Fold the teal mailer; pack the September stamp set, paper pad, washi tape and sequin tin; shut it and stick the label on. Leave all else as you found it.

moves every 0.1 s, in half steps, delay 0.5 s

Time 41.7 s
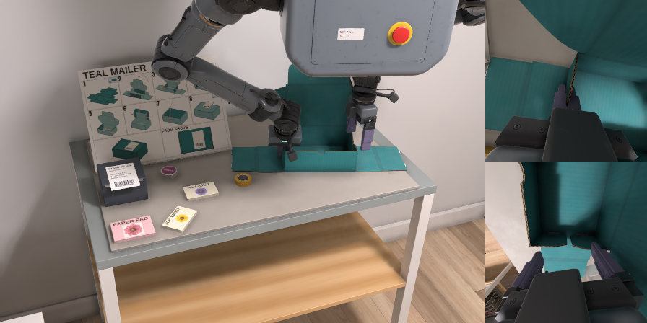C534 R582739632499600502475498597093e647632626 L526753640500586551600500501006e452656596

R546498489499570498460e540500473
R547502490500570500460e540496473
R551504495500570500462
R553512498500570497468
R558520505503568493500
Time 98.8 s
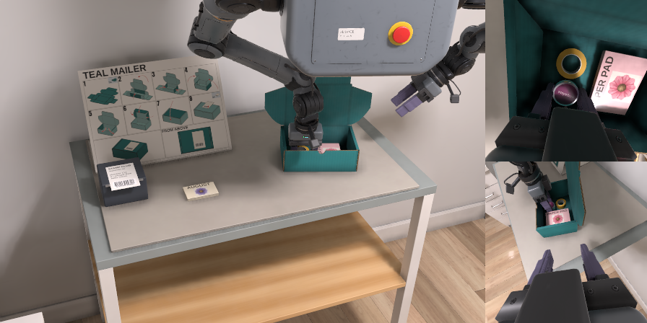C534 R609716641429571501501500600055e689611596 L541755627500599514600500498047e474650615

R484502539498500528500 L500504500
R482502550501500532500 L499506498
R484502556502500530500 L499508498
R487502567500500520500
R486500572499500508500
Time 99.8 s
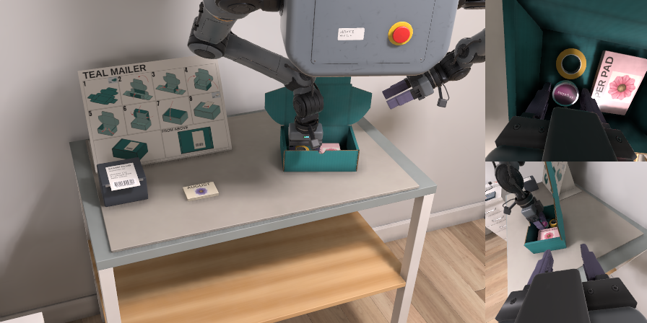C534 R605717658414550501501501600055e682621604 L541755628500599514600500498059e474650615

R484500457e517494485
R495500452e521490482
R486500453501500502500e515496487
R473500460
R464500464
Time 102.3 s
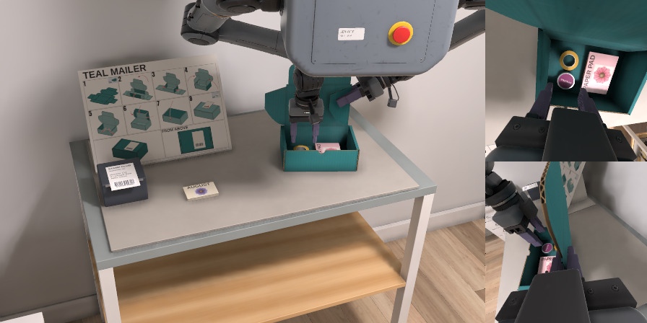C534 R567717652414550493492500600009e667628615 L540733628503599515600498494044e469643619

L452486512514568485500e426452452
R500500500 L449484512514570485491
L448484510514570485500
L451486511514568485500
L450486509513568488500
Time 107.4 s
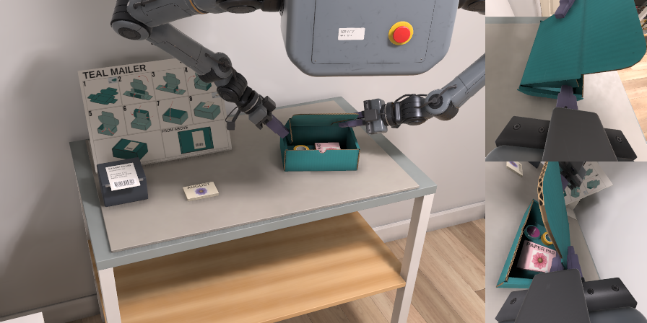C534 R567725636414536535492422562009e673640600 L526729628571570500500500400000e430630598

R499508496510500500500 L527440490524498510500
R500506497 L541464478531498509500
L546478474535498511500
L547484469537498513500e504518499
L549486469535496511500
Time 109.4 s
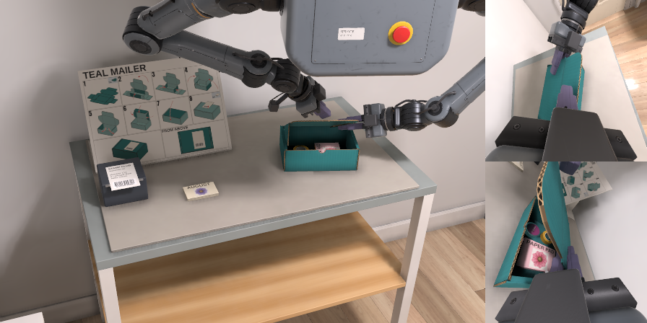C534 R567727636414533538492417555009e672643599 L554709615557572538500547412000e436639598

L500540530e517506513
L499530540e513502515
R498498494500498500500 L499522543e512500516
R497502492507496500500 L500518530e510502510
R497508490513496501500 L500518510e508506501
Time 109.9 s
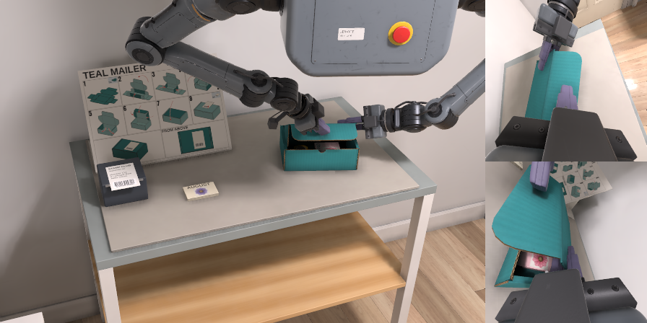C534 R567727636414533539493416554009e671644599 L554720613558572537499547412000e438645595

R498512487516498501500 L499520498
R498514487517498500500 L500520497
R497514490517496500500 L500520497
R497512490517496500500 L501514494
R499508491 L502490482
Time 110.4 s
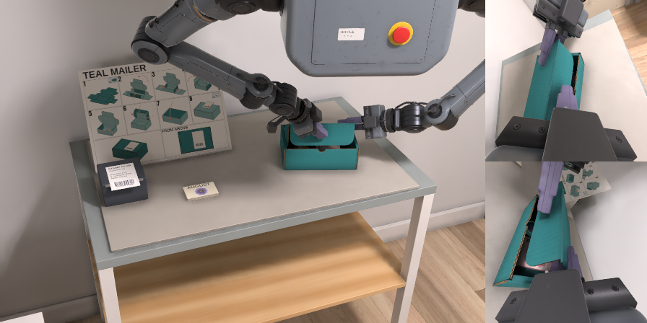C534 R567728636414531541493414551009e671644599 L554727620558572537499546411000e441645598

R498506494 L500464473
L497452485496496505500
L494452509493494510500
L494464539487492517500e510468545
L490486551484490522500
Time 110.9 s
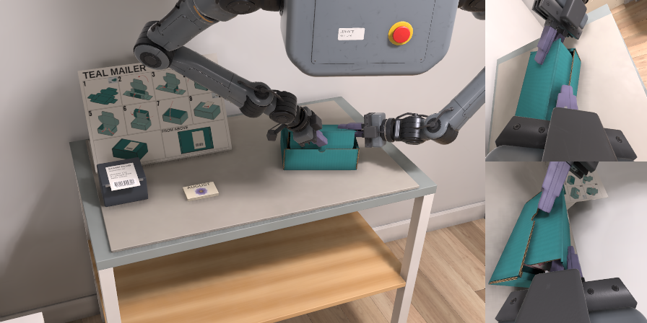C534 R567730634414524545493407536009e668650596 L553732617558573537499546411000e443648597

L491512556487492517500
L494532546493496510500
L497526527
hold
hold
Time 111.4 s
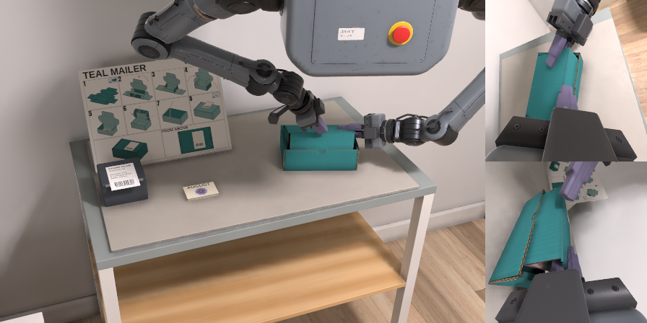C534 R567731634414524544493407536009e668650596 L553721618551578536500541409000e441643600

hold
R499500498499500498513 L498504501
hold
hold
hold
R501498502500500500500
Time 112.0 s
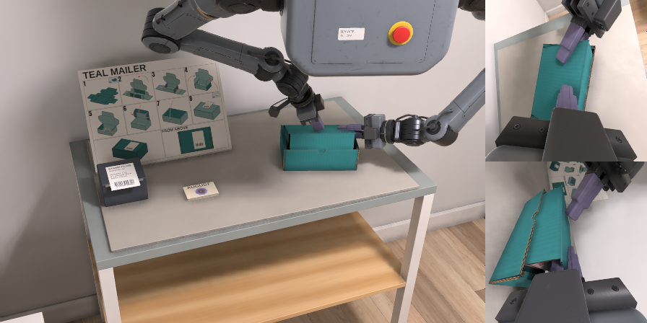C534 R567731634414524544493407536009e667651596 L552725628543584532500536407000e446642606

hold
R504498499
R522494489
R542488479
R553486474
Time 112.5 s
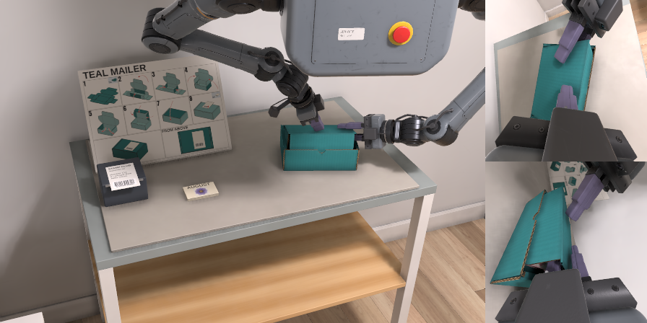C534 R567731633414524544492407536022e667650596 L551725628543584532500536407000e446642606

R554486473e534474485
R552484472
R550486476497502500500 L500504500497500500500
R535492494483508493500e536464479 L500516497487500499500
R523496511465512486494e537456486 L500528493476500500500
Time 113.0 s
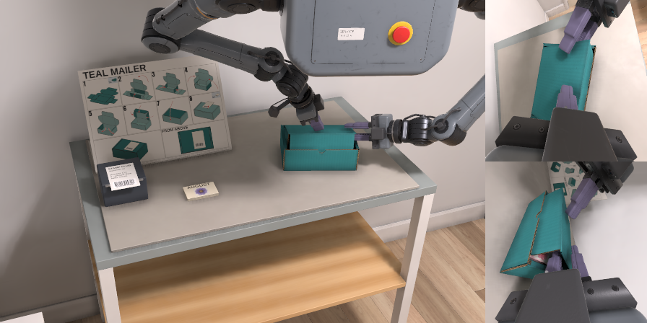C534 R573729630414524544492407536022e671648594 L551725628543584532500536407000e446642606

R516496518460514482500 L501532494470500500500
R517496517459516481500 L501532494468500501500
R516496515457516482500 L499530496468500501500
R516498515457514482500 L500530497470500500500
R515498514457514482494 L500522500481500501500
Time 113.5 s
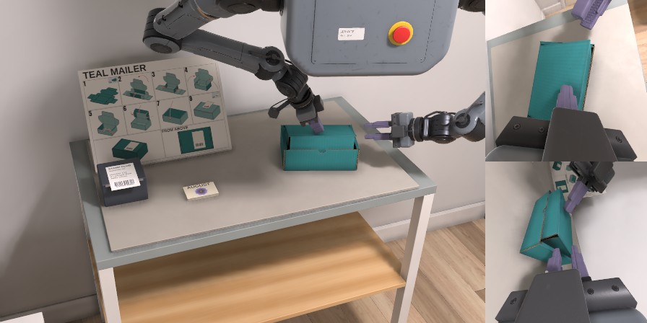C534 R585726626417532545490411545022e681640589 L551727627543586527500529404000e447642606

R517496513457516482500 L500510500
R517494513457516482500 L500506500500500500500
R518494511456516480490e491468539 L500508500
R517494513456514480500
R517494513457514482500
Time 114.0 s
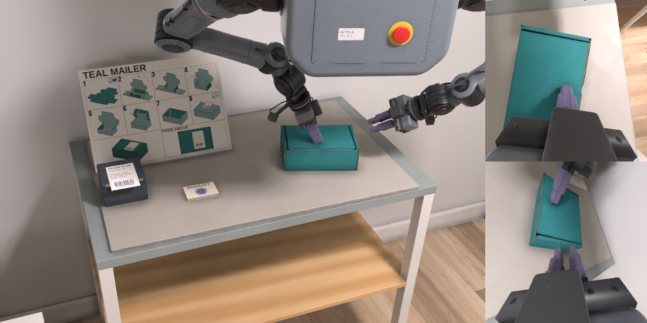C534 R590725631431562537487438578010e687628589 L551736626543590501500501400000e453644610

R517494510457516482500
R516492508460514482500
R509494506475508489500
hold
R499502498497500500500
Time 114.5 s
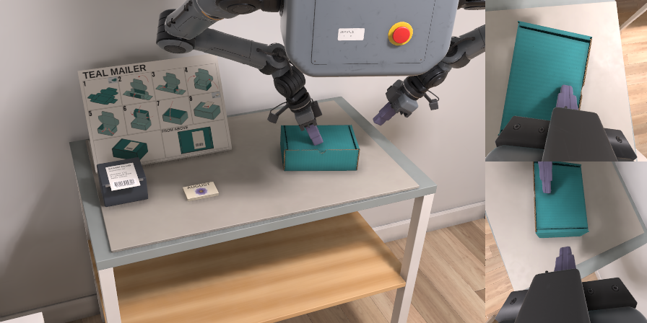C534 R594724633446582519492473596000e686619597 L551736626543590500500500400000e454644610

hold
R500500500 L497496500e498492504
L488458494501500502500e482474506
L472420488505498504500e458460501
L438434473510494507500e434462477
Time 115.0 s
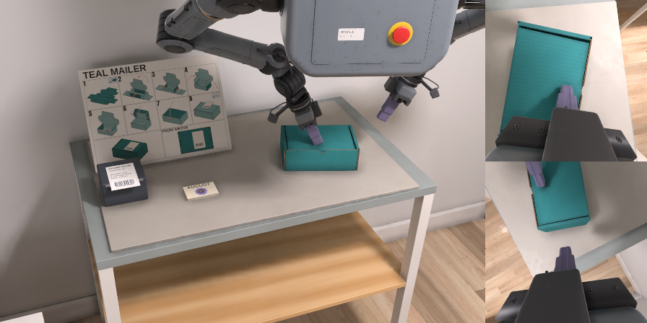C534 R598722635458591500500500600000e682616606 L551736626543590500500500400000e454644610

L408470455515490511510e418472448
L394490446519488513507e412474430
L392492447519488513500
L391492448519488513500
L392494450519488513500
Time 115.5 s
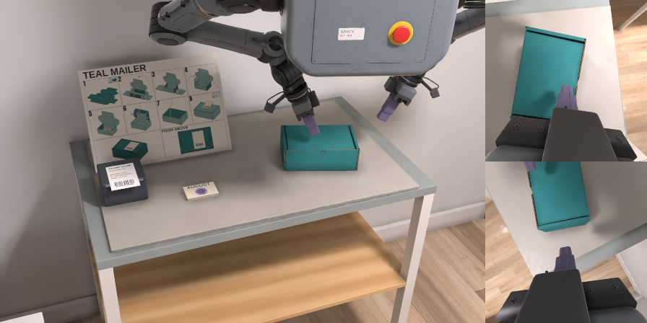C534 R598722636457590500500500600000e681616606 L547725624541591504501503400000e449639611

L392494447519490513500
L394492449519490513506
L391492448519488513500
L391492448519488513510
L389494449521488512500
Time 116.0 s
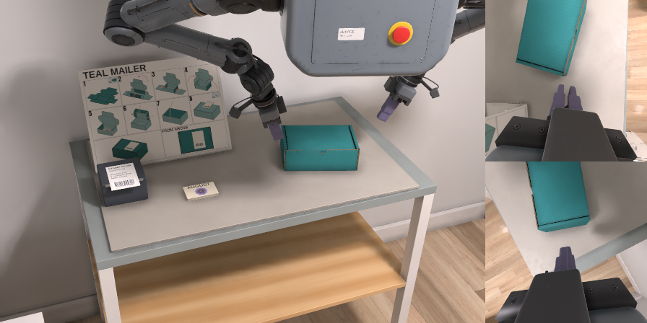C534 R598722635457590500500500600000e681616606 L521722612530593522510520402010e426631591

L389496452522488514500
L388498451522488514500
L391500448522488514504
L391502448521488515500
L392502450519488513506
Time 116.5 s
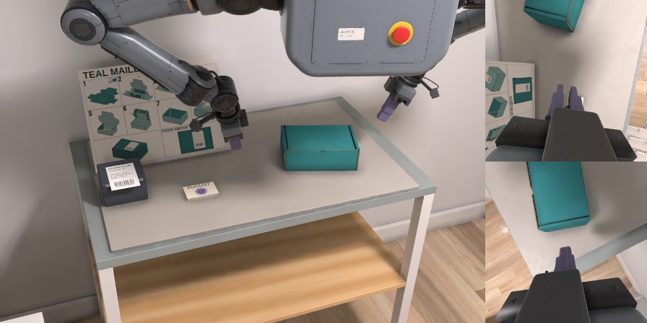C534 R598722635457590500500500600000e681616606 L488720596513590542517539410014e411617561

L392502450521488512500
L392502447522488514500
L395502447521488515500e505528486
L399502450519490513500e506526481
L426502462513492508500e507520475
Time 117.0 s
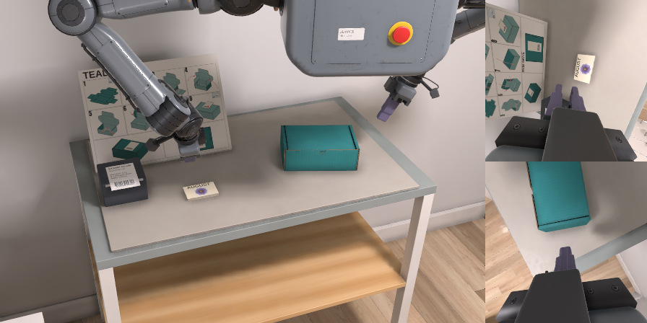C534 R598722635457590500500500600000e681616606 L457719582496581559520558421024e409609550

L456502480509494506500e504510475
L471504487505494504500e504504472
L476502488504496502500e504502478
L487500492e502500489
hold
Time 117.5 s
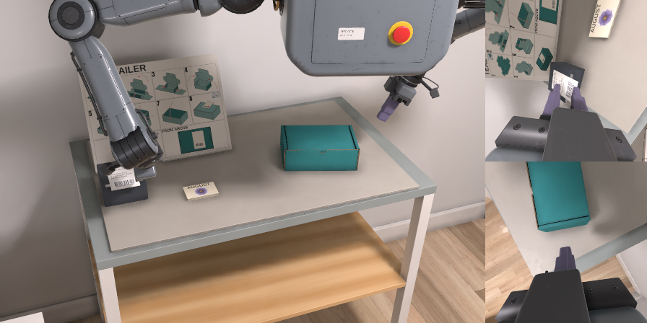C534 R598722635457590500500500600000e681616606 L428719568482568571519574435024e410613546

hold
hold
L507508503506500501500e506512478
L504512502511500505500e514520451
L496512495512498506500e516520447
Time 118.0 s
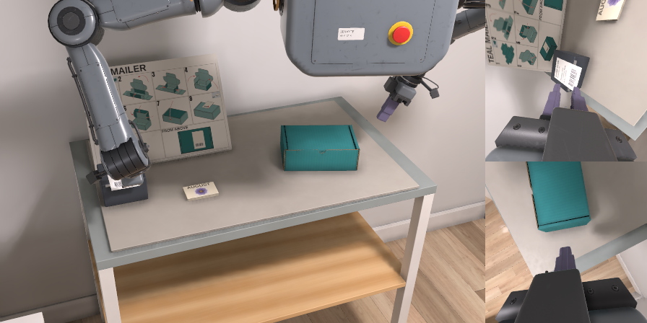C534 R597722635457590500500500600000e681616606 L421719565478564573520577439024e411614540

L492510496512498506500e517522458
L497510502514500505500e517524465
L501512502512500503500e520528463
L500516500516500505500e530536449
L497526500529500509500e560564419
